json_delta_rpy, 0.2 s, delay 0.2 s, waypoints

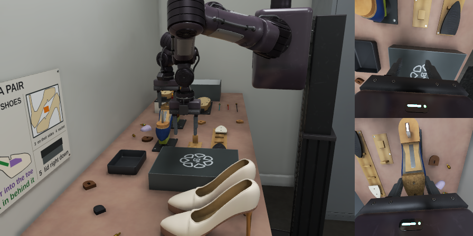R 511 -20 166, 0 1 -100, 99 16 0, 57. L 356 198 132, 0 -1 -100, -98 -17 0, 62. Base. Camera 31 1198 507, 32 -90 -29, -94 -33 -2

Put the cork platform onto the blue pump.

{"right": {"position": {"x": 0.0, "y": 0.2, "z": -2.7}, "rotation": {"roll": 0.0, "pitch": -0.1, "yaw": 0.0}, "grip": 0.69}, "left": {"position": {"x": -0.7, "y": 0.8, "z": 0.1}}, "base": {"forward": 0.6, "left": 0.0, "turn_left": 0.0}}
